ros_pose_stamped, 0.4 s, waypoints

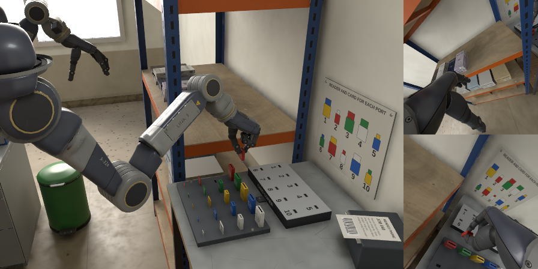R 612 -107 106, 3 6 -100, 95 -30 1, 0, tips 15 36 124, 17 55 126, 6 44 64, -9 41 57, -21 41 52. L 327 355 259, 0 0 -100, -100 0 0, 96, tips 15 12 123, 21 -106 124, 4 -106 125, -13 -107 122, -28 -104 102. Base. Camera 66 -790 583, 46 77 -44, 85 -52 -2
right_pose: {position: {x: 0.6123, y: -0.1071, z: 0.1057}, orientation: {x: -0.806, y: -0.591, z: -0.031, w: 0.016}}
right_gripper: {position: 0.0000}
right_thumb: {thumb_x: 0.0150, thumb_y: 0.0361, thumb_z: 0.1239}
right_index: {index_x: 0.0167, index_y: 0.0550, index_z: 0.1256}
right_middle: {middle_x: 0.0063, middle_y: 0.0439, middle_z: 0.0644}
right_ring: {ring_x: -0.0094, ring_y: 0.0405, ring_z: 0.0572}
right_little: {little_x: -0.0215, little_y: 0.0407, little_z: 0.0522}
left_pose: {position: {x: 0.3269, y: 0.3549, z: 0.2591}, orientation: {x: 0.707, y: -0.707, z: 0.000, w: 0.001}}
left_gripper: {position: 0.0960}
left_thumb: {thumb_x: 0.0151, thumb_y: 0.0120, thumb_z: 0.1231}
left_index: {index_x: 0.0211, index_y: -0.1057, index_z: 0.1242}
left_middle: {middle_x: 0.0040, middle_y: -0.1062, middle_z: 0.1253}
left_ring: {ring_x: -0.0125, ring_y: -0.1069, ring_z: 0.1215}
left_little: {little_x: -0.0281, little_y: -0.1044, little_z: 0.1022}
base: {forward: 0.0000, left: 0.0000, turn_left: 0.000}

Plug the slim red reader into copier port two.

right_pose: {position: {x: 0.6941, y: -0.1562, z: 0.0850}, orientation: {x: -0.811, y: -0.584, z: -0.036, w: 0.008}}
right_thumb: {thumb_x: 0.0162, thumb_y: 0.0469, thumb_z: 0.1202}
right_index: {index_x: 0.0183, index_y: 0.0436, index_z: 0.1212}
right_middle: {middle_x: 0.0063, middle_y: 0.0446, middle_z: 0.0636}
right_ring: {ring_x: -0.0101, ring_y: 0.0431, ring_z: 0.0556}
right_little: {little_x: -0.0216, little_y: 0.0421, little_z: 0.0504}
left_pose: {position: {x: 0.3265, y: 0.3547, z: 0.2593}, orientation: {x: 0.707, y: -0.707, z: -0.001, w: 0.001}}
base: {forward: 0.0000, left: 0.0001, turn_left: 0.000}
